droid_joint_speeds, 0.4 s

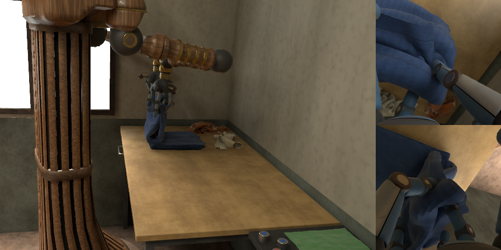R joints 5 81 -97 109 81 -83 -35, 448 182 1039, -5 4 -100, -76 65 7, 7, tips 0 -15 176, 116 0 177, -2 12 175, -115 0 177. L joints 76 91 -105 127 83 -82 11, 498 392 1051, -6 5 -100, -76 64 7, 4, tips 0 -4 177, 116 0 177, 4 -28 177, -116 0 177. Torso joints 454. Base. Camera -385 -1558 1484, 49 83 -26, 87 -49 7

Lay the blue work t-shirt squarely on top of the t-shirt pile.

[0.06, -0.03, -0.02, -0.08, 0.02, 0.08, -0.14, 1.00, 0.000, 0.000, 0.000, 0.000, 0.000, 0.000, 0.000, 0.000, 0.000, 0.000, 0.000, 0.000, -0.13, -0.03, -0.03, -0.14, 0.00, -0.04, 0.00, 1.00, 0.000, 0.000, 0.000, 0.000, 0.000, 0.000, 0.000, 0.000, 0.000, 0.000, 0.000, 0.000, -0.002, 0.000, 0.000, 0.000]
